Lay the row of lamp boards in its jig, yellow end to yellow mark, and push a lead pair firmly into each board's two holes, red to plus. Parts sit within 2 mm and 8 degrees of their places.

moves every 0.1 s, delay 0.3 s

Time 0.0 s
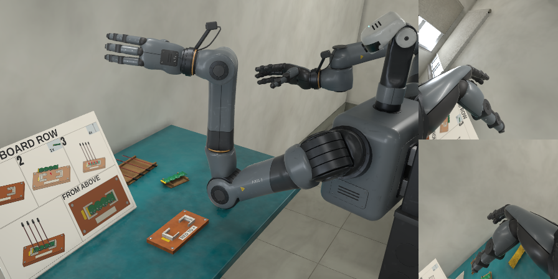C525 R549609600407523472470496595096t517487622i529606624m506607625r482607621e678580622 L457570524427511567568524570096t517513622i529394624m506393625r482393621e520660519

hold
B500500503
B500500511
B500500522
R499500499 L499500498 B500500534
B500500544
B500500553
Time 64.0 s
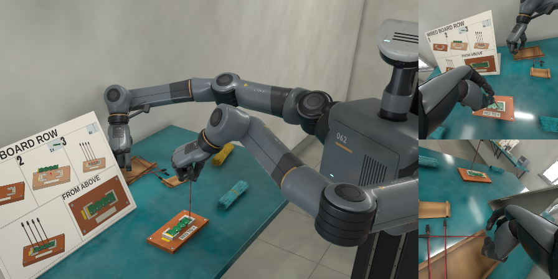C525 R443678572507600505509505401006t517530608i525562609m506544575r487540567e519619594 L495651514511595529599490496000t517461623i524447625m506455563r486458557e566615424

L500501500500497500500
L500503499500495500500
L500504500500496500500
L500504500
L500503500
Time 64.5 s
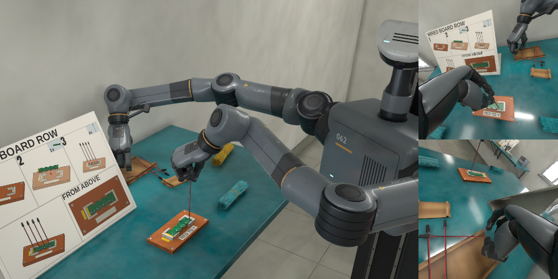C525 R443678572507600505509505401006t517530608i525562609m506544575r487540567e519619594 L495652514510595529599489499000t517461623i524447625m506455563r486458557e566615424

L500503500
hold
hold
hold
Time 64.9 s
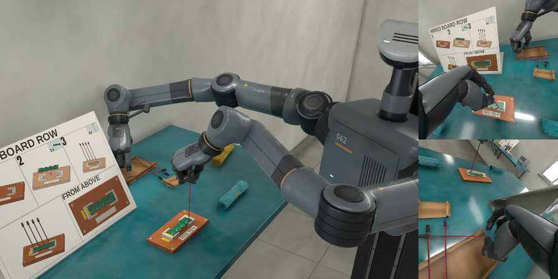C525 R443678572507600505509505401006t517530608i525562609m506544575r487540567e519619594 L495653514510595529599489502000t517461623i524447625m506455563r486458557e566615424

L500502500
hold
L500503500
L500504500
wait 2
L500502500
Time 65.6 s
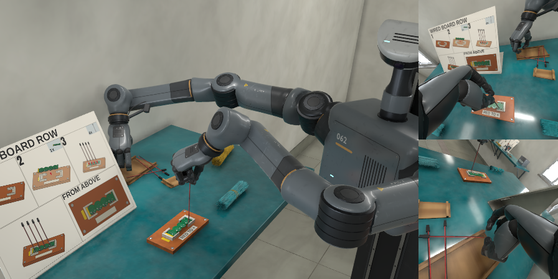C525 R443678572507600505509505401006t517530608i525562609m506544575r487540567e519619594 L495654514509595529599490502000t517461623i524447625m506455563r486458557e566616424

L500500500
L500499500
L500498500
hold
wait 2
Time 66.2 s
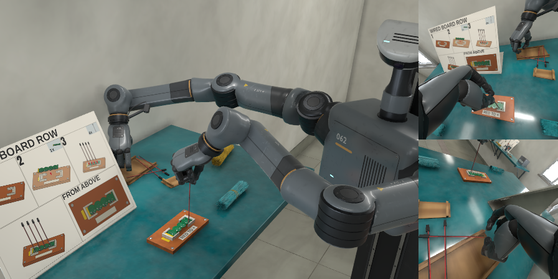C525 R443678572507600505509505401006t517530608i525562609m506544575r487540567e519619594 L495653514510595529599489502000t517461623i524447625m506455563r486458557e566616424

R500509497501501499500
R499519495501502498500 L500501500t502493498i500507497
R499520495501502498500 Lt501498499i500502499
R499516496 Lt500501500i500499500
R500511498 Lt500501500i500499500
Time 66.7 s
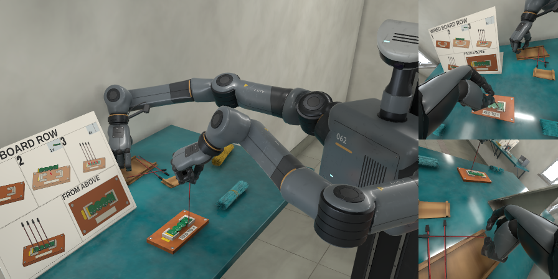C525 R443679571508600506509505400006t517530608i525562609m506544575r487540567e518620594 L495653514510595529599489502000t517461623i524447625m506455563r486458557e566615424

R501507499 Lt500502500i500498500
R500503500 Lt500502500i500498500
R500501500 Lt501506500i501494500m500500502r500501501
Lt500505500m500501506r500501505
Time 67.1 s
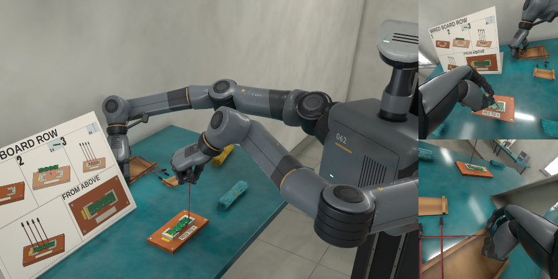C525 R443687570510599506507506400006t517530608i525562609m506544575r487540567e517624592 L495653514510595529599489502000t517463624i524445625m506455563r486458557e566616424

Lt500504500m500500506r500502506
Rt500503500i500497500 Li500498500m500500506r500501506
Rt500505500i500495500 Lm500500506r500501505
Rt500505500i500495500
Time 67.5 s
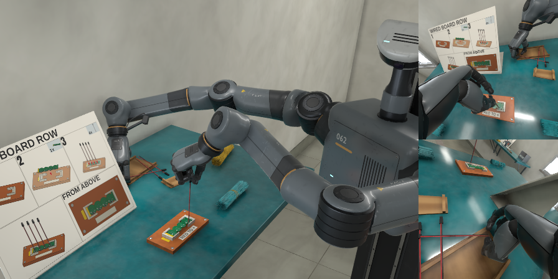C525 R443687570510599506507506400005t517530608i525562609m506544575r487540567e517624592 L495653514510595529599489502004t517468624i525439625m506456567r487459560e566616424

Ri500495500 Lm500500503r500500502
Rt500503500i500495500
Rt500503500i500495500
Rt500504500i500496500
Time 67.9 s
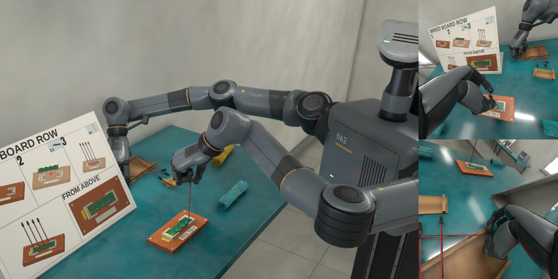C525 R443687570510599506507506400000t518535608i525557609m506544575r487540567e517624592 L495653514510595529599489502005t517469623i525438625m506456574r487460566e566616424

R500500500t500504500
Rt500501498i500498498
Rt501503497i500496497m500500497r500500497
R500499500
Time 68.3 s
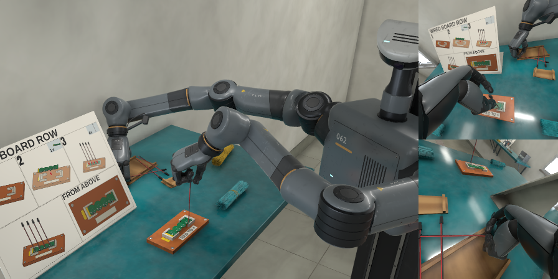C525 R443687570510599506507506400000t517538608i524552610m506544575r487540567e517624592 L495653514510595529599489502006t517469624i525438625m506456574r487460566e566616424

R500493500t501504498i500496498m500500497r500500497
R500488500m500500497r500500497
R500490500
Rm500500497r500500497
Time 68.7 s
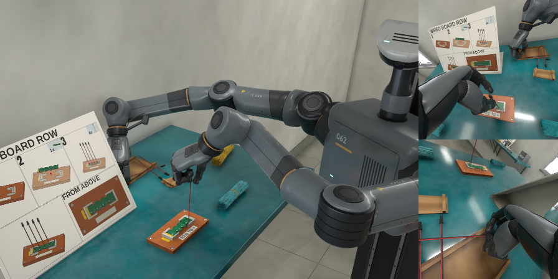C525 R442687570510599506507506400000t517537608i524551609m506544573r487540564e517624592 L495653514510595529599489502006t517469624i525438625m506456574r487460566e566616424

hold
Rm500500497r500501498
hold
hold
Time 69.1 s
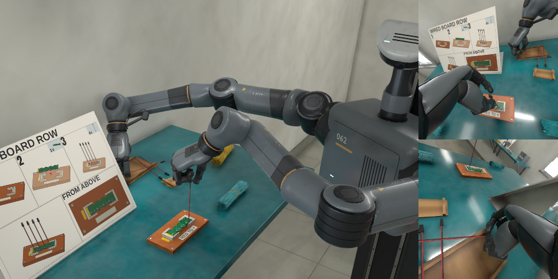C525 R442684570510599506507506400000t517537608i524551609m506544568r487540560e517622592 L495653514510595529599489502006t517469624i525438625m506456574r487460566e566616424

R501499499
hold
hold
hold
R500486499496502500500 L501491500
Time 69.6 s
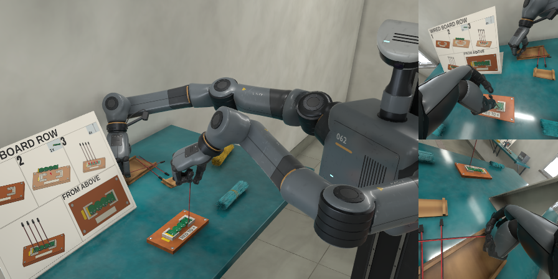C525 R443684570510599506507506400000t517537608i524551609m506544566r487541559e517622592 L495653514510595529599489502006t517469624i525438625m506456574r487460566e566616424

R501473499492504501500 L500481500501500501500
R502471499488505501500 L499476500503499502500
R503477498486506501500e510492513 L499476500506498503500
R502482498484507501500 L496479499509497505500
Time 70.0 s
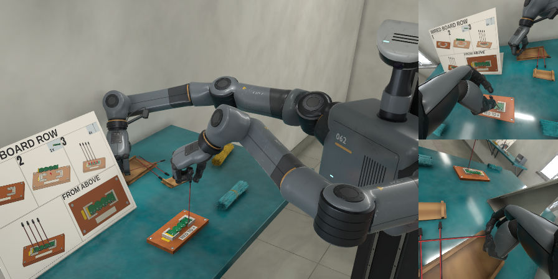C525 R443678569509600501504500400000t517537608i524551609m506544566r487541559e519620595 L495650514509595530599490502006t517469624i525438625m506456574r487460566e566614424

R502484499483508502500 L494480499512497507500
R503484498483507502500 L494482500514496509500
R503483498483507501500 L494482501515495509500
R503484497482507501500 L495484502515495509500e506514491
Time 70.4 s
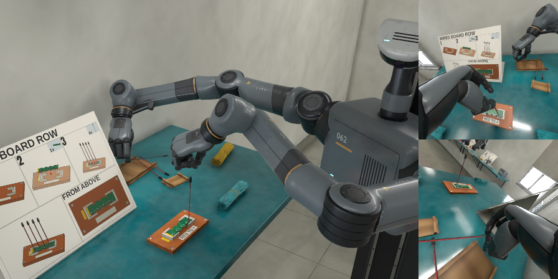C525 R444669568507597477494477403000t517537608i524551609m506544566r487541559e524618601 L493640514501591542600497505006t517469624i525438625m506456574r487460566e568615421

R502485498482507501500 L494484501515495510500
R502485498483507501500 L495484502514495510500
R502484497483507500500 L495484502514494509500
R502484497483507500500 L495484503515494510500
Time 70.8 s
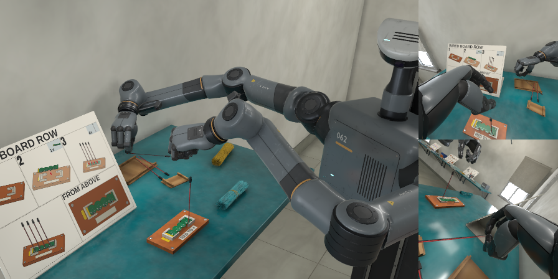C525 R444662566503588452485453413000t517537608i524551609m506544566r487541559e529617606 L490632515484579559599510513006t517469624i525438625m506456574r487460566e571621417

R503485497483507500500 L495485503515495510500
R503485497483507500500 L495484503514495510500
R502484496483507500500 L495484503514495510500e502526508
R502484496483507500500 L495484503515495510500e503529510
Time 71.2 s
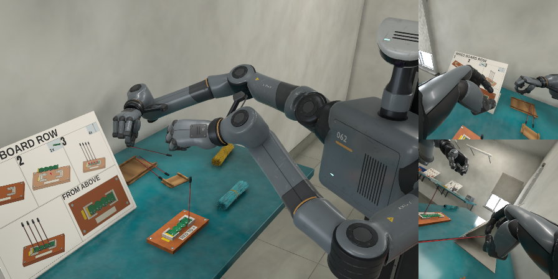C525 R445655565498575434477435427000t517537608i524551609m506544566r487541559e532616610 L487625517470564571595519523006t517469624i525438625m506456575r487460566e572629416

R502485496483507500500 L495484503516496510500e503531515
R502484496482507500500 L495483503516496509500
R503484496482507500500 L494484503516495508500
R503484496483507500500 L494483503516495508500e502524523
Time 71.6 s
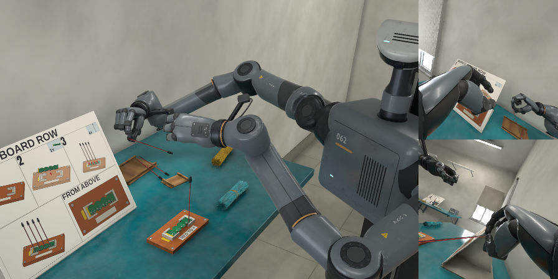C525 R446648563491556418470420448000t517537608i524551609m506544566r487541559e537614613 L484617518457543579590527534006t517469624i525438625m506456575r487460566e574640420

R502484496483507500500 L494483503516495508500e501518521
R502483494483507500500 L493482503516495507500e500518526
R502484494483507500500 L493483503515495506500e501520531
R503483495483507500500 L497489502510497504500e502514522
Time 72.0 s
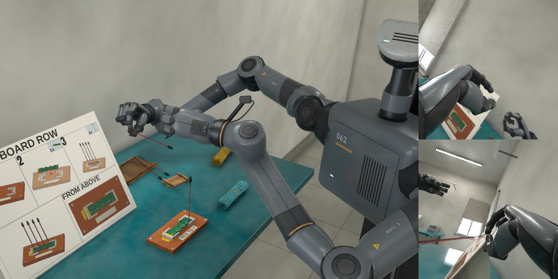C525 R447640562482533407465410474000t517537608i524551609m506544566r487541559e540610615 L481609519447518583583529547006t517469624i525438625m506456575r487460566e575652428

R503483495483507500500
R503483494483508500500t502505498i500497499 L500500499501499500500
R503484492483508500500
R502483493483507500500
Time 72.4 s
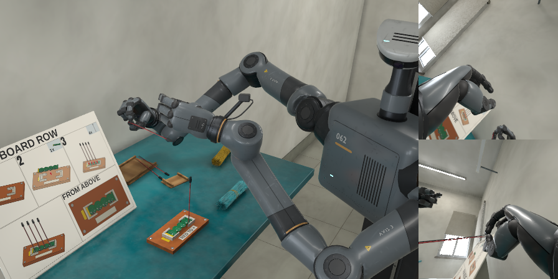C525 R447632560472509404462407502000t517537608i524551609m506544566r487541559e542607616 L479603520442500581578527556006t517469624i525438625m506456575r487460566e575659438

R502483494483507500500 L500500501
R503483493483508500500
R503483492484508500500
R503483492484508500500
